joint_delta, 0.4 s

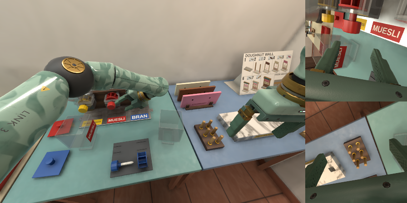R joints 122 67 -85 136 -110 126 -152, 335 -259 1061, 0 0 -100, 0 100 0, 110. L joints 110 -4 -128 65 144 -140 -59, 554 161 929, 2 83 -56, 10 -56 -82, 54. Torso joints 268. Base. Camera 179 1 1308, 73 2 -68, 3 -100 0

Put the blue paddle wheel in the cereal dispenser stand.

R499500500500499499500500 L529635654805451681618502 B500500500
